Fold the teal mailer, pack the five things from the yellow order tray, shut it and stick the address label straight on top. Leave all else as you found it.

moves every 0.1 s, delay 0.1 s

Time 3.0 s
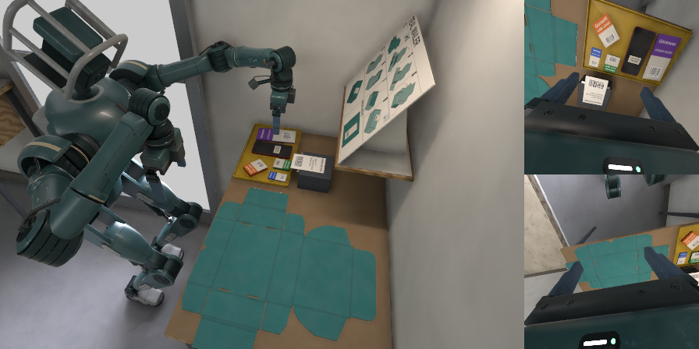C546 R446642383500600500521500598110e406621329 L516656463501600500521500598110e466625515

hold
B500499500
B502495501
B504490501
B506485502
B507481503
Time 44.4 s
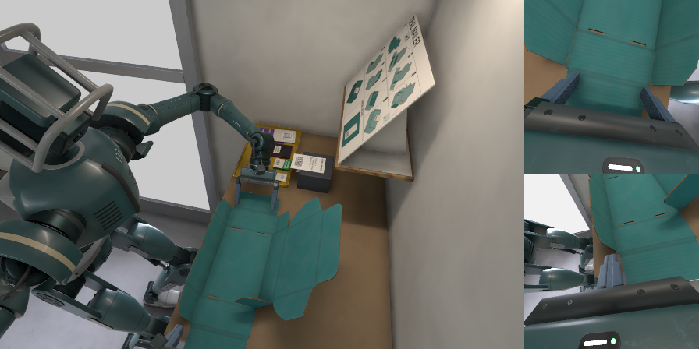C546 R448702318519557580597499477000e372642251 L495705412488581443402501521110e451654499

R522504531
R534496507
R539491498e528517501
R537490502e528515502
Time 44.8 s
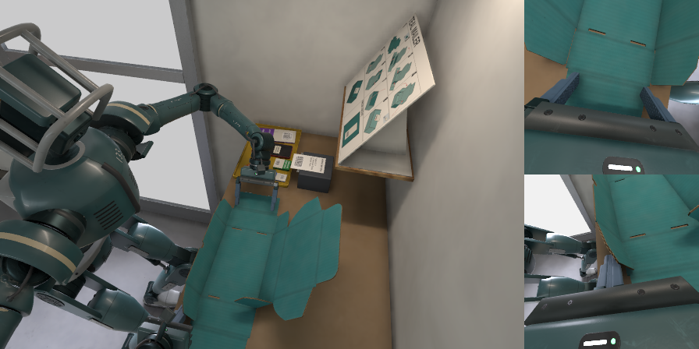C546 R453703330518557580598500478000e381651250 L495705412488581443402501521110e451654499

R524493503
hold
hold
R501500500
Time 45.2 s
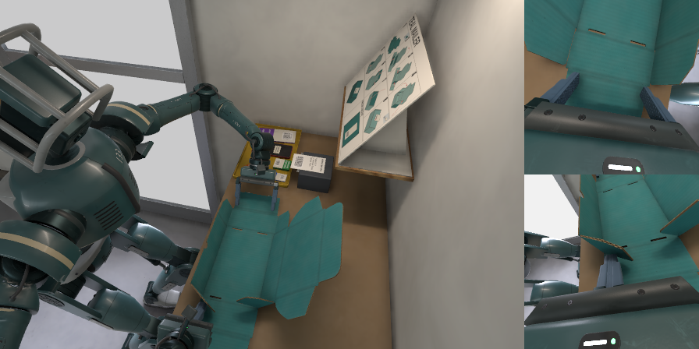C546 R463700330518557580598500478000e389655251 L496705412489581443402501520110e451654499

hold
hold
R511500512500496500500
R520499525500491500500
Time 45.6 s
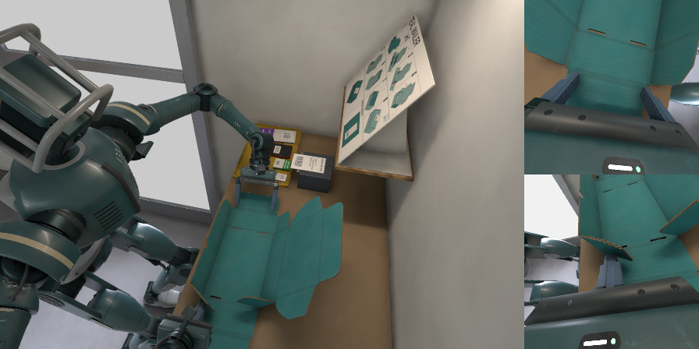C546 R463700330518557580598500478000e389655251 L496705412489581443402501520110e450654499

R518502534500488500500
R508506536500488500500
R497509534500491500500
R492508526500495500500
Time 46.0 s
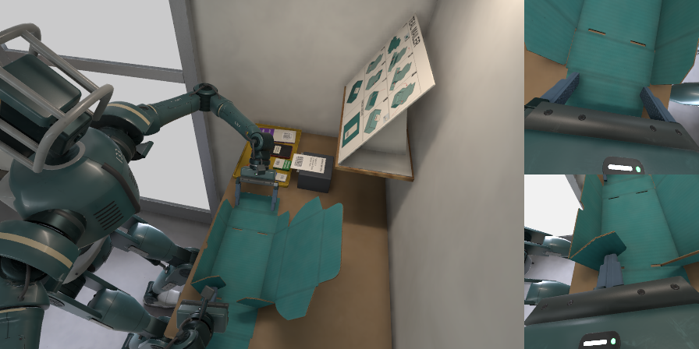C546 R469701344504557582600500495000e406665256 L496705412489581443402501520110e450654499

R498501498500502500500
R507493469500508500540
R508491455498510500540
R504494458496509501540
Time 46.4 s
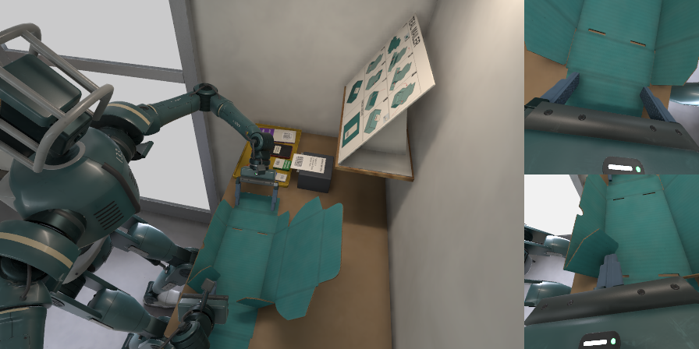C546 R468701342506557582600500492000e403664255 L496705412489581443402501520110e450654499

R503497464494506501540
R504499468493505501540
R505499470493504502540
R506500471492503502540
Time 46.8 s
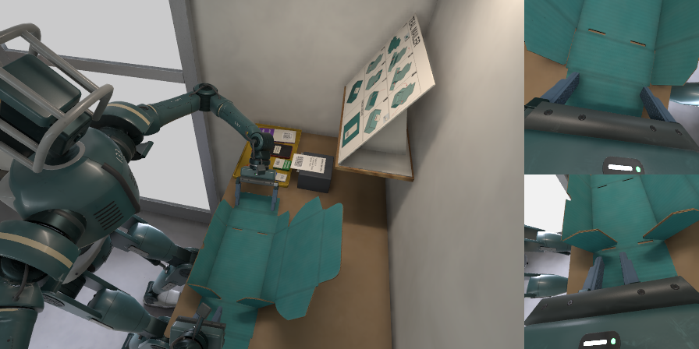C546 R470700325514565575598500481038e394657252 L496705412489581443402501520110e450654499

R506501476492503502540
R505502483492502502540
R504504490492501502540
R504506495492500501540
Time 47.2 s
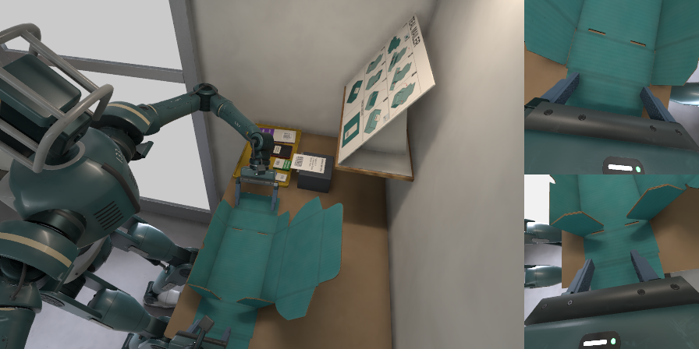C546 R472700316515573567598500478074e394656252 L496705412489581443402501520110e450654499

R504506498493500501500
R504506499493500502500
R504509499494500502500
R503512499495500501500
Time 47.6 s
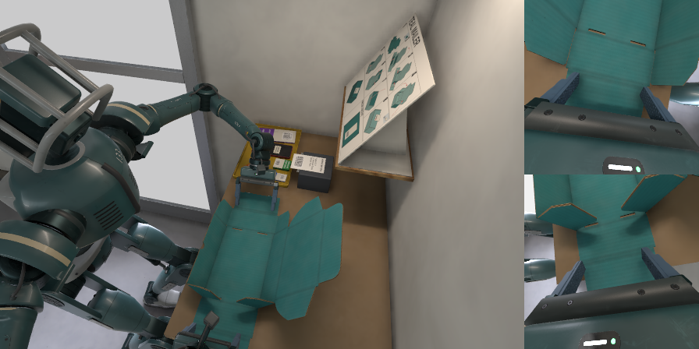C546 R473702315513579560598500478106e397656252 L496705412489581443402501520110e450654499

R502515499
R501516499
R500511500
R500510500
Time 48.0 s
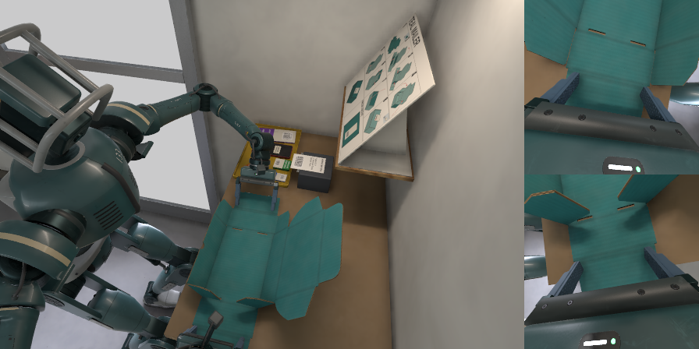C546 R474706314513581557598500478110e398657253 L496705412489581443402501520110e451654499

hold
hold
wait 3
L503498506502501501460
L506489510502501501460
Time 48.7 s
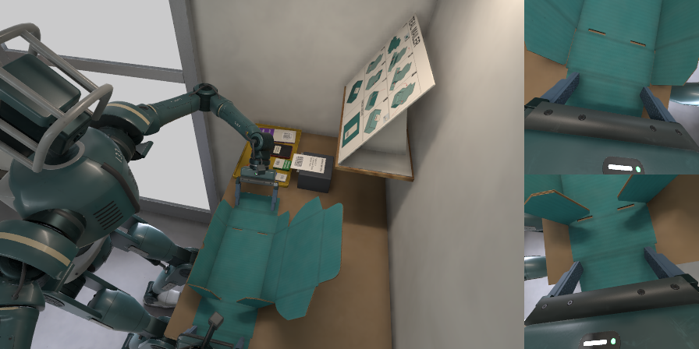C546 R474706314513581557598500478110e398658253 L496705413488582443402500520106e451654499

L510487506502499500460
L511491499503497499460
L513495496503496499460
R500510500 L513496496503495500460
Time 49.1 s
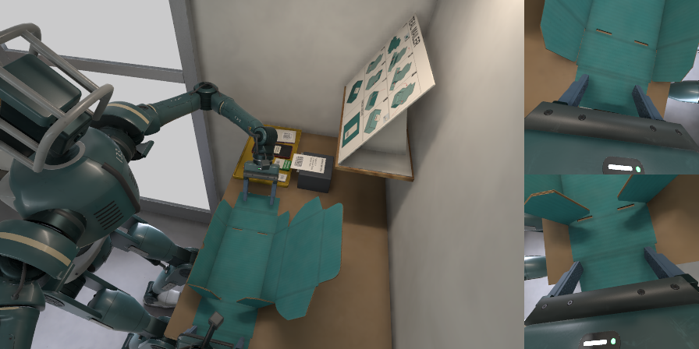C546 R474706314513581557598500478110e398658253 L499701414490583445402500518074e451653498

L513497496503495500460
L512497496503495500460
L512497496503495499460
L515498496503495499460
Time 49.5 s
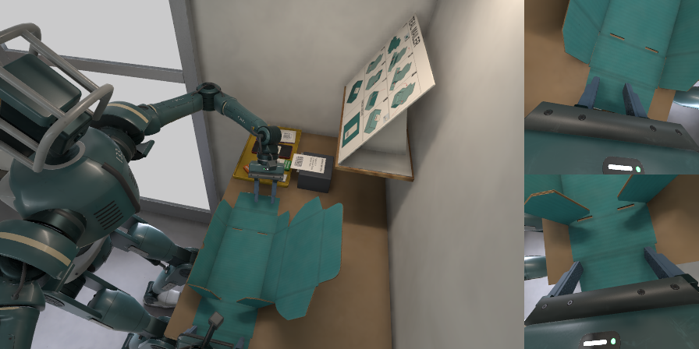C546 R474706314513581557598500478110e398657253 L505699413495586449400500510034e455651495

L530502493502497500467
L547506489
L555508486
L551508483498500500500
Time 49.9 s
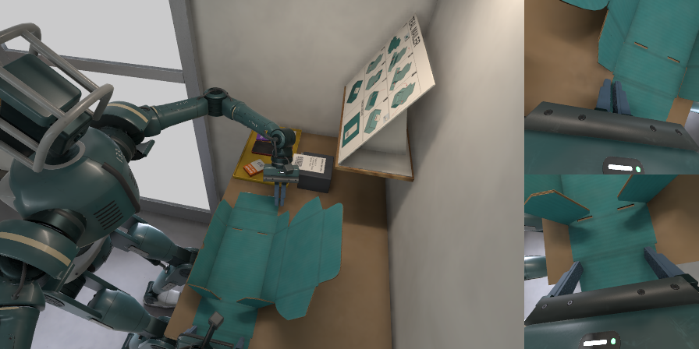C546 R474706314513581557598500478110e398657253 L521700409496586450400499507000e465653483

L529509469489497500500
L503509458480494500500
L479505472482495500500
L466498493489497500500
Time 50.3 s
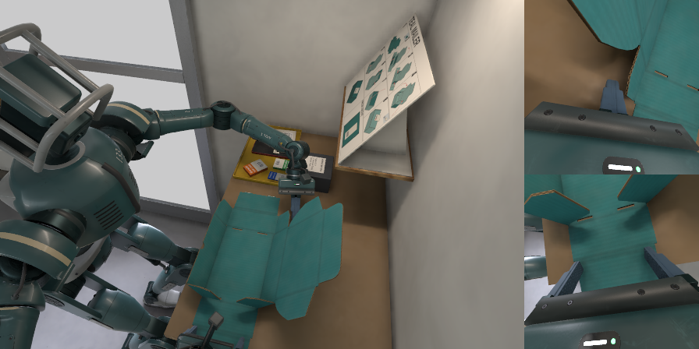C546 R474706314513581557598500478110e398657253 L527703397498576435400500503000e468658476

L461491501491498500500
L462487497489499500500e476501531
L467486486487499500500e481502522
L472489475487498500500
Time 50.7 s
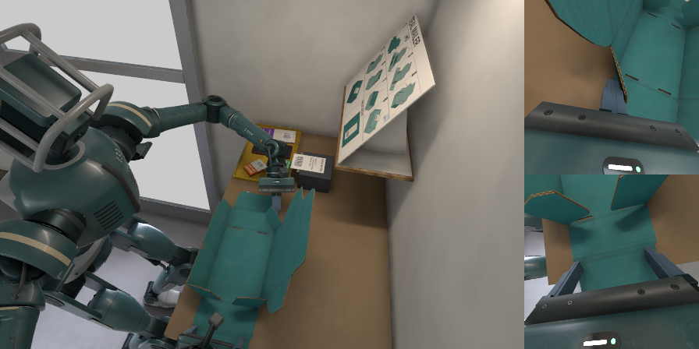C546 R474706314512581557598500478110e398657253 L510698395501564423400501499000e457661491

L480497466491499500500
L489505463
L500512464
L506513473
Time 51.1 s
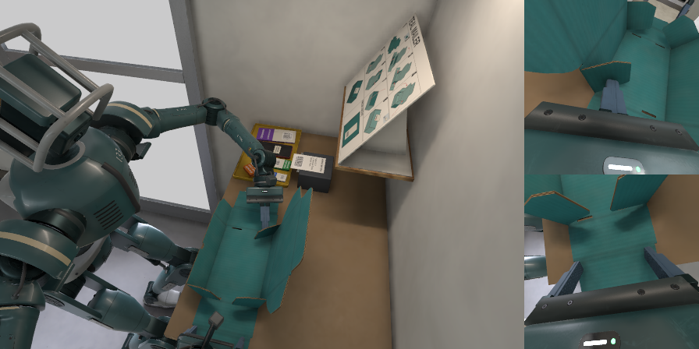C546 R474706314512581557598500478110e398657253 L504698382502557418400500498000e458663489

L503502502
L496490532
L490488551500503500500
L482495555500507501500
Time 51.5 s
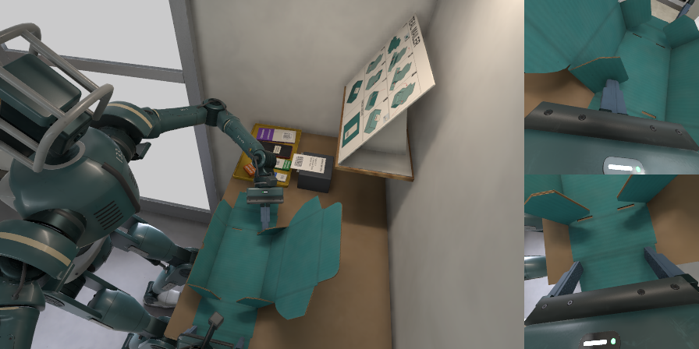C546 R474706314512581557598500478110e398657253 L504697387501557418400501499000e458664489

L473500556500511501500
L465503555500513500500
L458505550500513500500
L452506541500510501500
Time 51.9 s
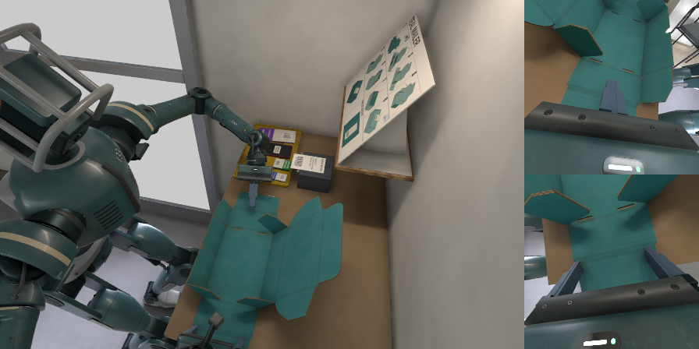C546 R474706314512581557598500478110e398657253 L489698412488557419401501516000e439659506

L445508528500506501500
L443509517
L462506508
L485502502
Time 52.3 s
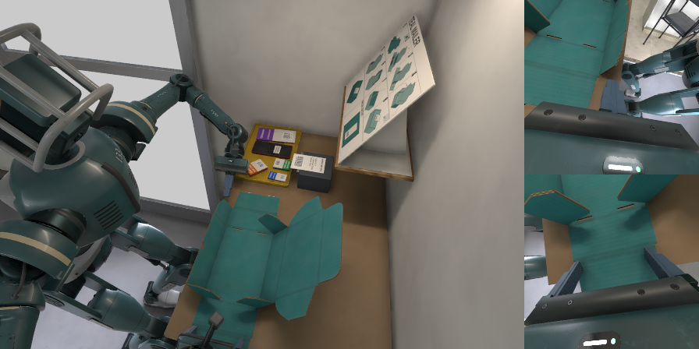C546 R474706314512581557598500478110e398657253 L469701421483557420402500520000e426653513

hold
hold
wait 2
L502501500
hold
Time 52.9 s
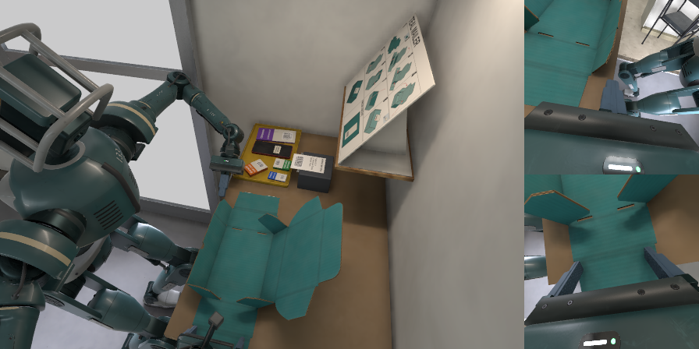C546 R474706314512581557598500478110e398657253 L468701421483557420402500521000e423651514

hold
hold
L496505475
L495508453e527518488
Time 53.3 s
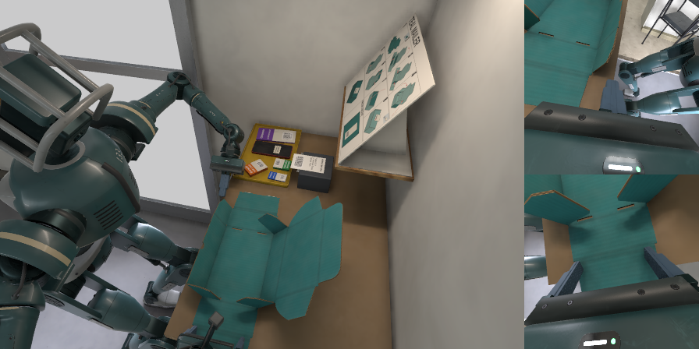C546 R474706314512581557598500478110e399657253 L468702418483557420402500521000e425653514

Re501498500 L509504459
L528497479
L536492486
L533490481500501500500
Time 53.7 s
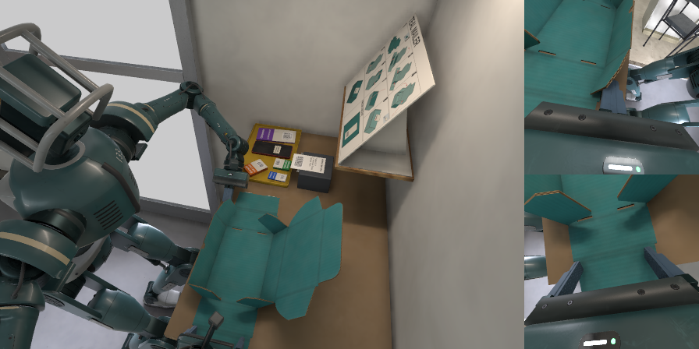C546 R474706314512581557598500478110e399657252 L474702406483557420402500521000e435658509

L525492473500504500500
L515497466500508500500
L503502463500511500500
L493506464500512499500
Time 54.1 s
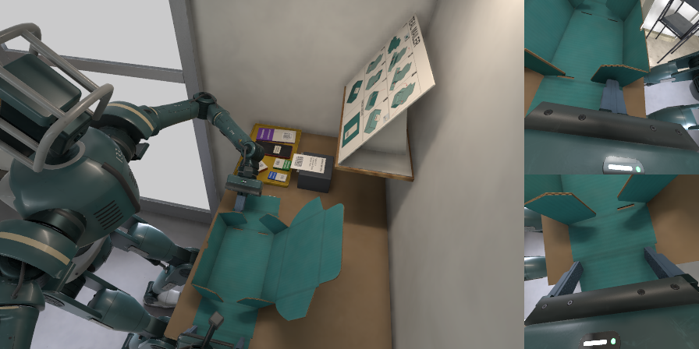C546 R474706314513581557597500478110e399656252 L482699394476557422404500529000e448663499

L484509470500509499500
L482509480500505500500
L498502503500498500500
L519493525500493500540
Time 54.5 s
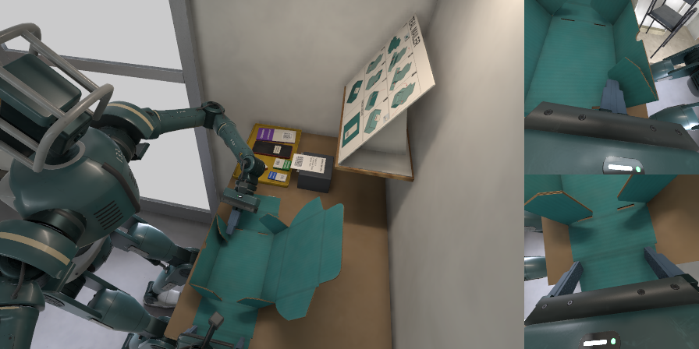C546 R474706314513581557597500478110e399656252 L477701385468557425408500539000e455667491

L528489540501490500540
L527490545503490500540e481482524
L527492546505491499540
L528493543507495497540
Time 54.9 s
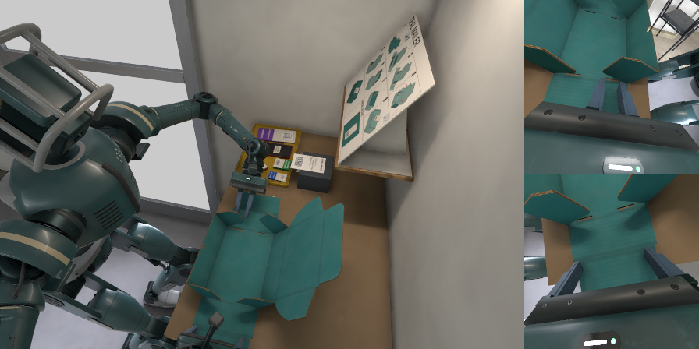C546 R474706314513581557597500478110e399657252 L488697403480561423403500525031e447661500

L521496532508508489540
L513498520510522480540
L506500511512533475500
L504501509513537473500
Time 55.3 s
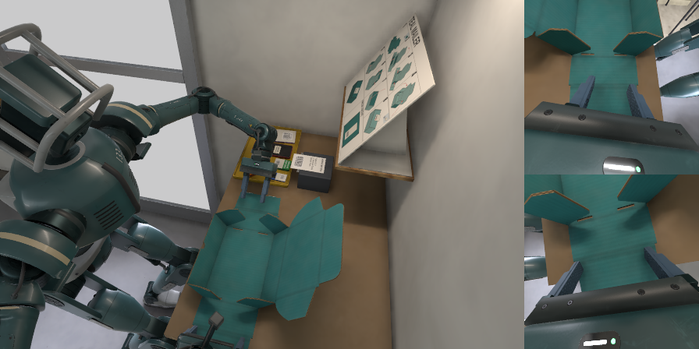C546 R474706314513581557597500478110e399657252 L494696413480573434411515544063e448658500

L504501508513539474500
L505501509514540475500e517488486
L506501509516541477500
L506500509517541478500
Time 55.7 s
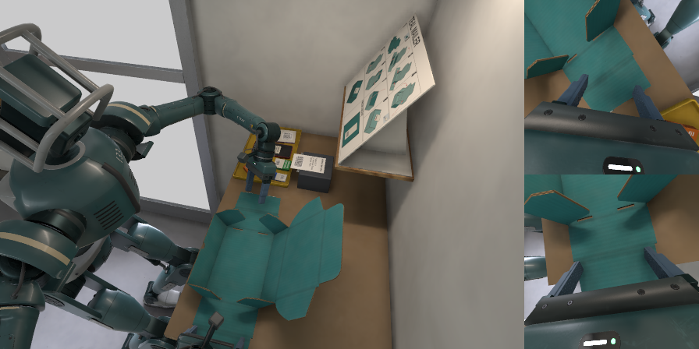C546 R474706314513581557597500478110e399657252 L496696417482591463459528587080e455655494

L507499509518540479500
L508498509518537481500
L505499506512524488500
hold
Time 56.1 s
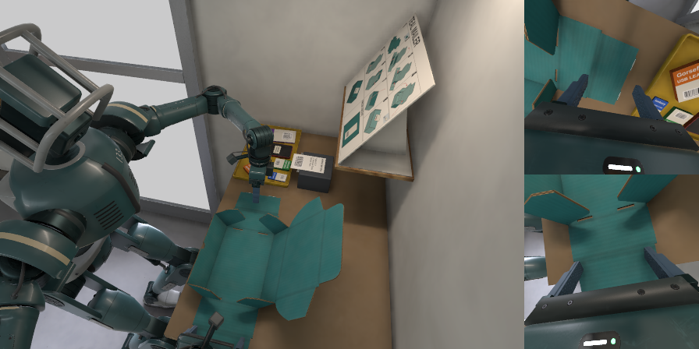C546 R474706314513581557597500478110e399657252 L498695421499600494520506598080e461650488

L501501500
hold
hold
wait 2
L500518499500501500500
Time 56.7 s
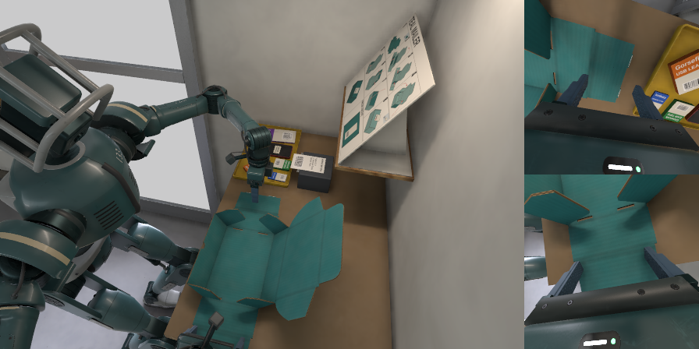C546 R474706314513581557597500478110e399657252 L498695421499600495521505598080e461650488

L499534498
L498533497
L499520496
L499509494
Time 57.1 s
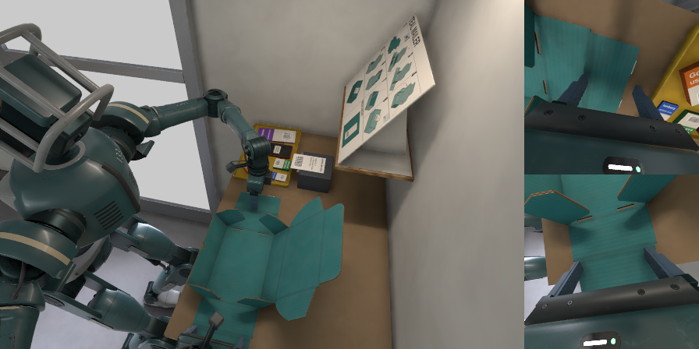C546 R474706314513581557597500478110e398657252 L498705421499600495521505598080e461654488

L499503492
L498503488
L498502487
hold
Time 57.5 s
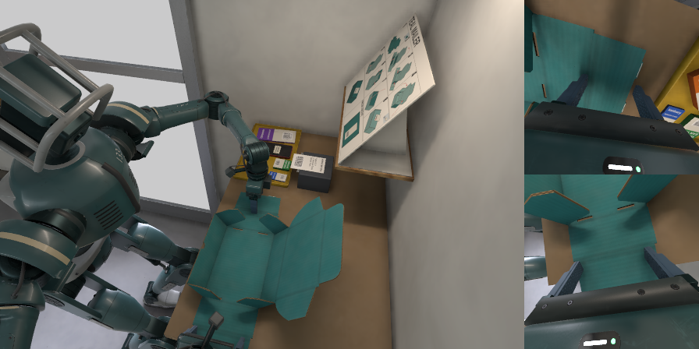C546 R474706314513581557597500478110e399657252 L498707419500600496521504598081e462655487

hold
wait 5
L500498495497501501500
L500494495495501502500
L500489495486500503500
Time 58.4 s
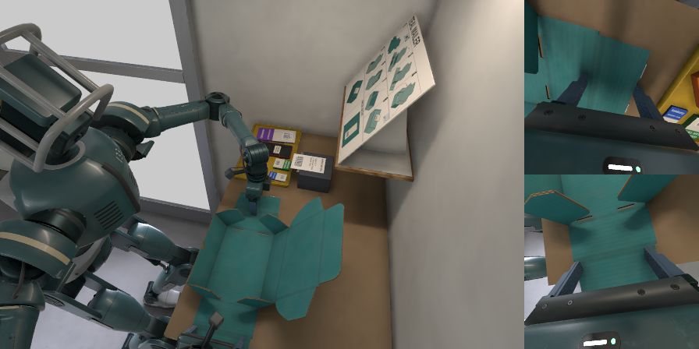C546 R474706314513581557597500478110e398657252 L497706417499600495522505598081e462655486

L500485496478500505500
L499483496473500506500
L499481496473500506500
L499481494476500505500
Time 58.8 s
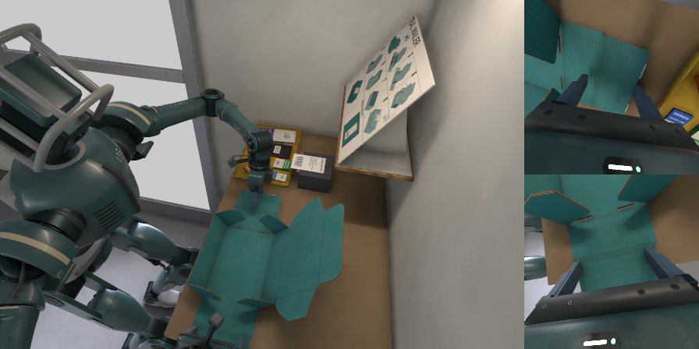C546 R474706314513581557597500478110e398657252 L497701418494596471520529593081e456656493

L499483492480500504500
L499486490483500504500
L498490489486501503500
L498494489491501502500
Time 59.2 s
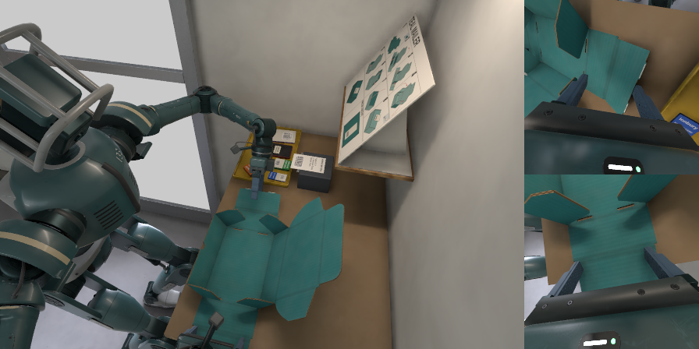C546 R474706314513581557597500478110e399657252 L497694417489584447517555582082e450657499

hold
hold
hold
hold
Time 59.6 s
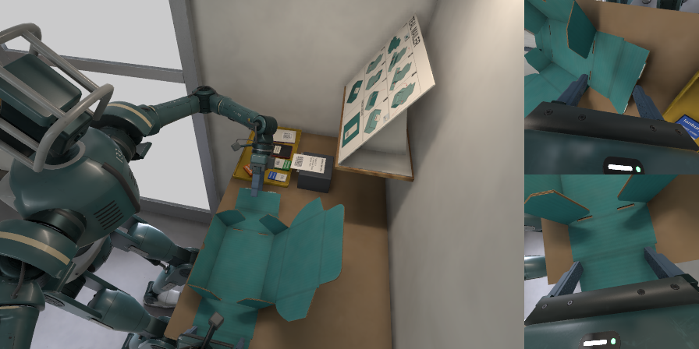C546 R474706314513582557597500478110e398657252 L497692417488581442517559579081e450657499

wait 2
L501509503509501498500e505493497
L503516513523501496500e510491493
L503521512530500494500e517492486
L501524505530500494500
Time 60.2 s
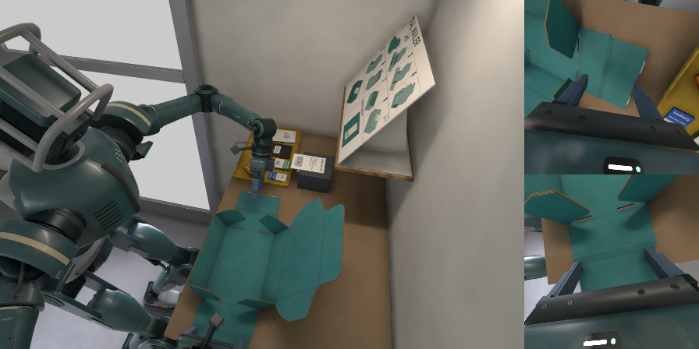C546 R474706314513581557597500478110e398656252 L498696420491592461520540590080e452655498

L501522500524500495500
L501517499516500496500
L501514499510500497500
L500512498506500499500
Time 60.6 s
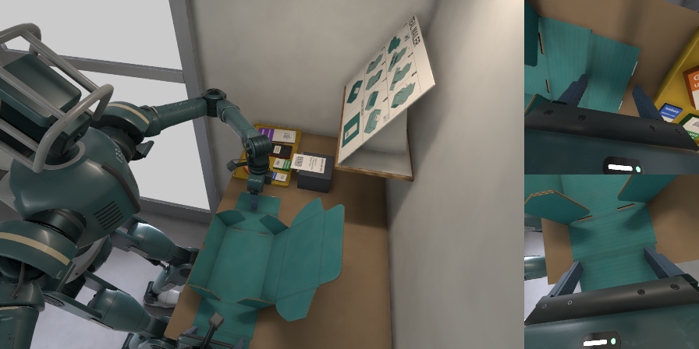C546 R474706314513581557597500478110e398656252 L498705420498600491522509597080e459654490

L500508496
L499503492
L498502489
L498502488
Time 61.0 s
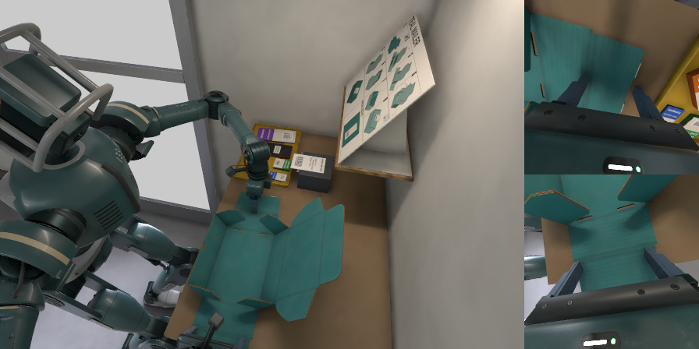C546 R474706314513581557597500478110e398656252 L498707418499600496521504598081e462655486

L498502491
hold
hold
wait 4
L499498495497501501500
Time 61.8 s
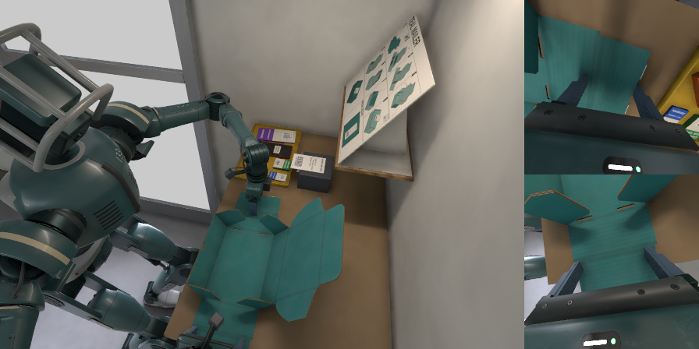C546 R474706314513581557597500478110e398656252 L497707417499600496521504598081e463655486

L499494495495501501500
L500489495486500503500
L500485495478500505500
L500483495473500506500
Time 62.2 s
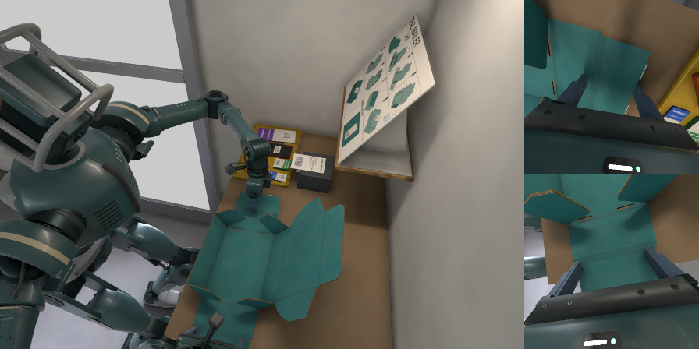C546 R474706314513581557597500478110e398656252 L497703417496598481521520596081e459655490

L499482495473500506500
L499482494476500505500
L499484492479500504500
L499486490483500503500
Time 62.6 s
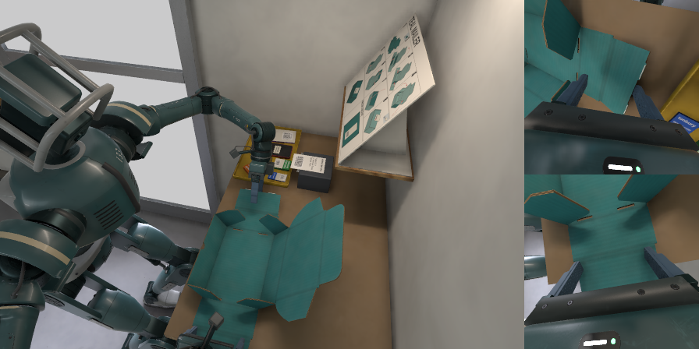C546 R474706314513581557597500478110e398656252 L497695416489586450519551584080e452657497

L500489493486500503500
L500493495
L500499497496500501500
hold
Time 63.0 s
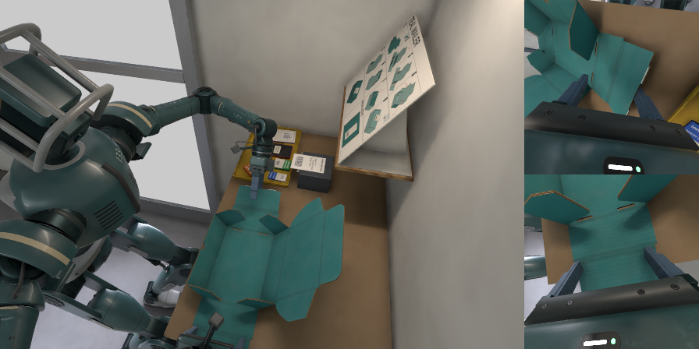C546 R474706314513581557597500478110e398656252 L497693414487579440517561577080e450658499

L501500500
hold
hold
hold
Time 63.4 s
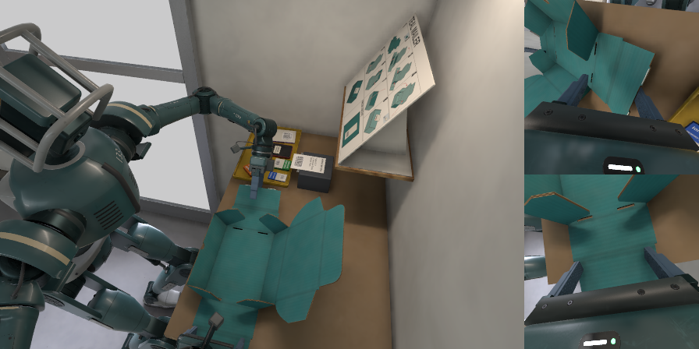C546 R474706314513581557597500478110e398656252 L497692414487579440517562577080e450658499

L499499491502500500500
L498498484503500499490
L498499485
L499502493501500500478
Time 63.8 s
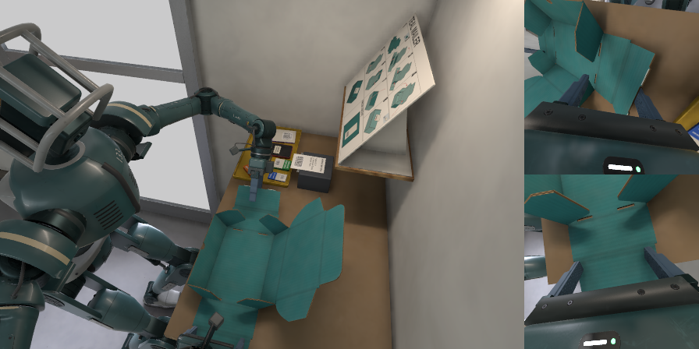C546 R474706314513581557597500478110e398656252 L496691411488580442518559579073e451658498

L500505499
L501506504500500500480
L502506506
L502506506500500500481
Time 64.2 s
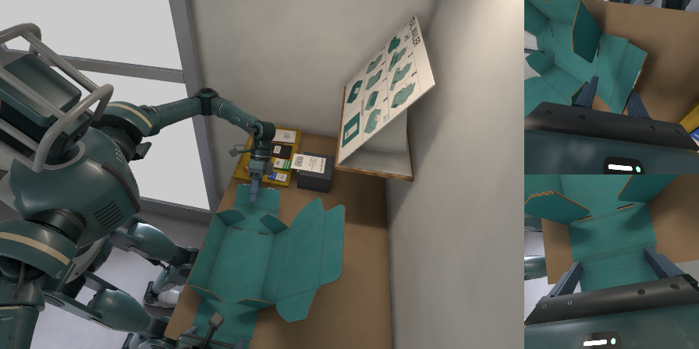C546 R474706314513581557597500478110e398656252 L496693411488581442518559579043e452658497

L502506506
L502505506500500501467
L502505505
L502505504501500500500
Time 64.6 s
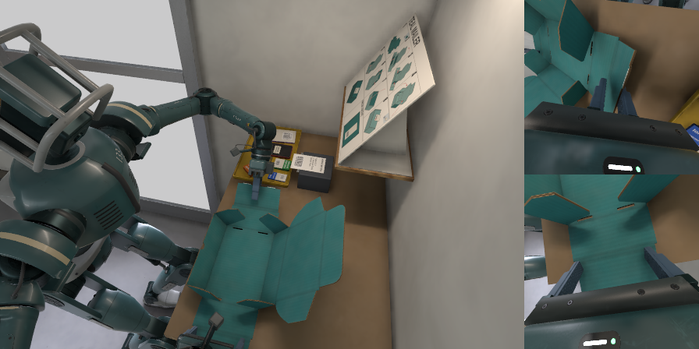C546 R474706314513581557597500478110e398656252 L497695414487581442517559579011e450659498

L502504503
L502503505503500500500
L503502505504500499500
L502502505
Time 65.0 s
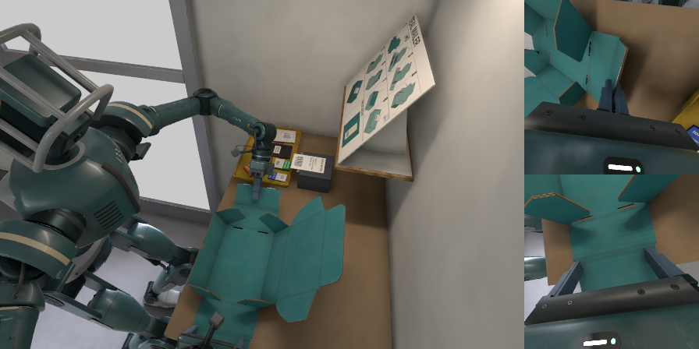C546 R474706314513581557597500478110e399657252 L496696414487581443518559579002e450659498

hold
L503501505503499500500
hold
hold
hold
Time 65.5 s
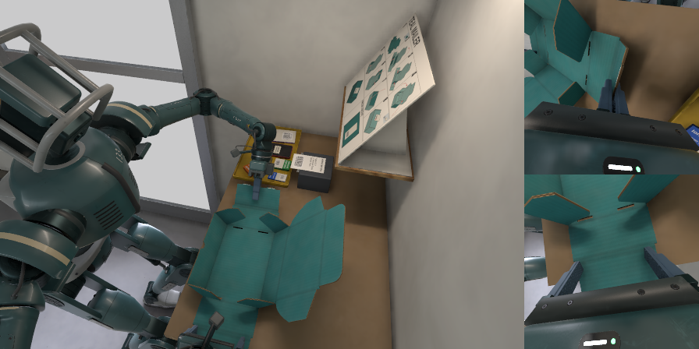C546 R474706314513581557597500478110e399657252 L496696414487581443518558579002e450659498

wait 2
L502497502506500499500
L502493500509500498500
L501491497510499498500e510490493
L501491496509499498500e510489493
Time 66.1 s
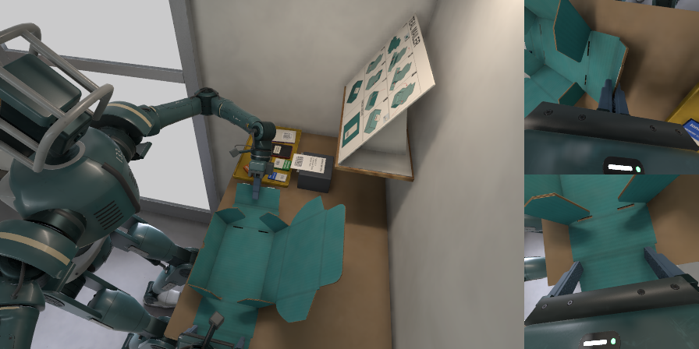C546 R474706314513581557597500478110e399657252 L496694414489585449519552583002e452658497

L501490494509499498500
L500490492509499498500
L500489491510499498500
L499488489510499497500
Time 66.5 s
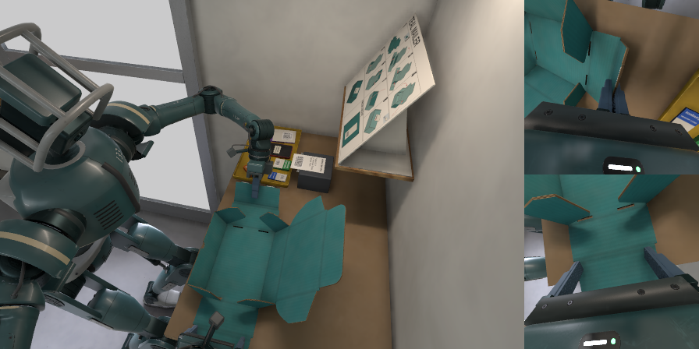C546 R474706314513581557597500477110e399656252 L496690411492593463519538590002e458653492

L499488488511500497500
L499488487511500497500
L499488485511500497500
L498488484511499497500
